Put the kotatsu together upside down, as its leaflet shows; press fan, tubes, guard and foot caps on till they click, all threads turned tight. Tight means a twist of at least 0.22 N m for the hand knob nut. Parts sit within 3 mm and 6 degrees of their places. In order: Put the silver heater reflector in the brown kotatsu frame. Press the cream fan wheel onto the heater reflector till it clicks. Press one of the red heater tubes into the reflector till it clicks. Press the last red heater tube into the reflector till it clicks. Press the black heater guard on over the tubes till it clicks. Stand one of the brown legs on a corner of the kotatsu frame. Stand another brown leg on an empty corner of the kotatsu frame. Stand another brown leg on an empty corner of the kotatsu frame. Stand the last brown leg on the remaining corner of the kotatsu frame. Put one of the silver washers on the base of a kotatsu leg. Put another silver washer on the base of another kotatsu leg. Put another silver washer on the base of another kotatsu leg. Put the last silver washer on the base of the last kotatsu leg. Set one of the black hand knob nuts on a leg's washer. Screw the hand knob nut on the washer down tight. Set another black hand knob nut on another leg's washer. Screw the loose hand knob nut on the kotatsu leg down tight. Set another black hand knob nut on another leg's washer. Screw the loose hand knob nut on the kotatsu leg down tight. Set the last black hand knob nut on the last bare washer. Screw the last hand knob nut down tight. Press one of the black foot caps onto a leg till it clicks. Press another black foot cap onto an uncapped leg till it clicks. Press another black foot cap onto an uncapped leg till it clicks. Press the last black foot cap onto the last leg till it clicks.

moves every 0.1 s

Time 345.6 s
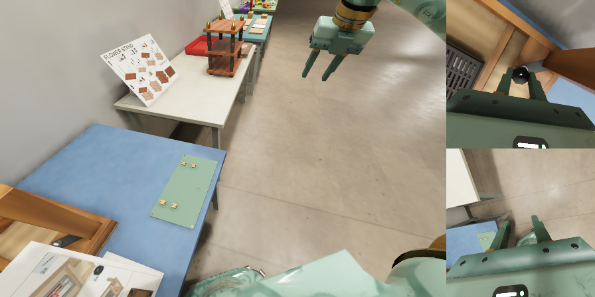C551 R569553354500598521596506474046e614526292 L321618276474597498494500600032e366545214 E485550

L500500500
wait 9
L501499500
hold
hold
L500499500
hold
E502500
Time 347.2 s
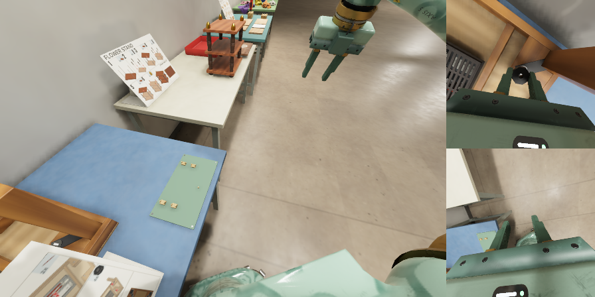C551 R569553354500598521596506474046e614526292 L321618276474597499494500600032e366545214 E485550

E516500
E543500
E578500
E611500
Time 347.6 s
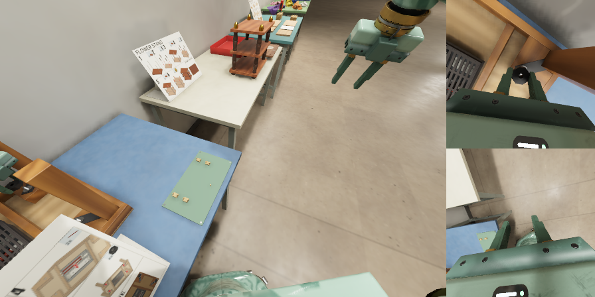C551 R592553339504598521590506456046e625526269 L334618310474597504513500599032e367545241 E496550

E635500
E647500
E647500
E632500
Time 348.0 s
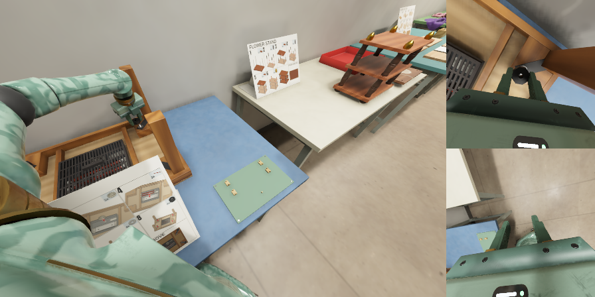C551 R641553268515598515549506413046e628526192 L411618390481597517567500574032e399545314 E530550

E605500
E568500
hold
hold
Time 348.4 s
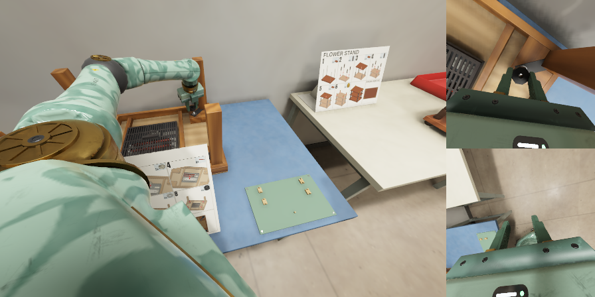C551 R647553225519598510522506403046e613526156 L463618409487597522586500552032e430545340 E547550

hold
hold
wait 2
L501502501
L502504503
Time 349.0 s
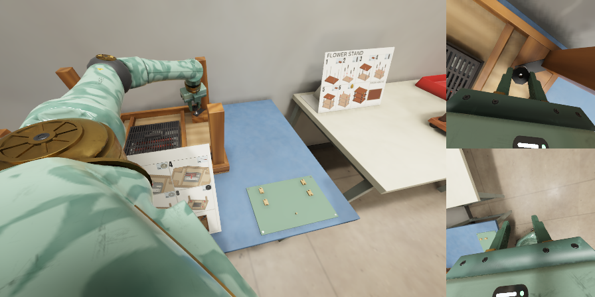C551 R647553224519598510521506402046e612526155 L465619409487597522586500551032e431546341 E548550

L503505503
L502506502
L500507501
L500509500e504499501
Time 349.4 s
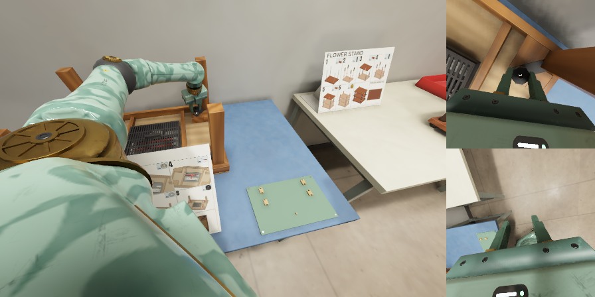C551 R647553224519598510521506402046e612526155 L466621410487597522586500551032e433547341 E548550

L500508500
L500505500
hold
hold
hold
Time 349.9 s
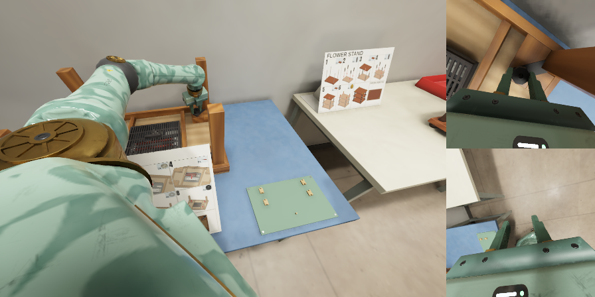C551 R647554224519598510521506402046e612527155 L466624411487597522586500551032e434547342 E548550

L500500500500525500504
L500500500500550500500
L500500500500562500500
L500500499501562501500
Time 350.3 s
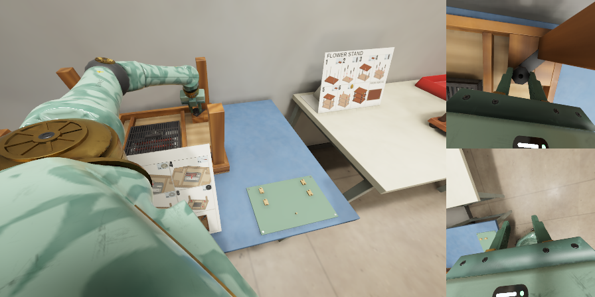C551 R647554224519598510521506402046e612527155 L466624411501597525600499498033e428547340 E548550

L500499499501563501500
L500499499501562501500
L500499499501562501500
L499499499501563501500
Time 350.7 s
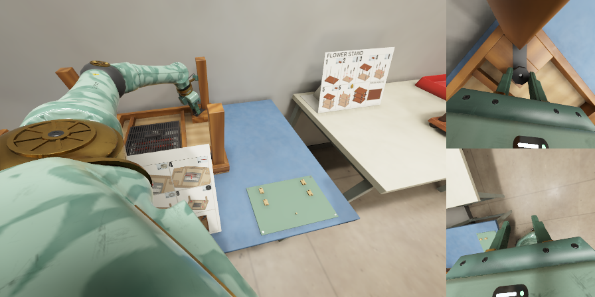C551 R647554224519598510521506402046e612527155 L467624410521597515561499420033e427549339 E548550

L499499499501563501500
L499500499502558501500e538510513
L499500499502538500500
L499500500501511500512
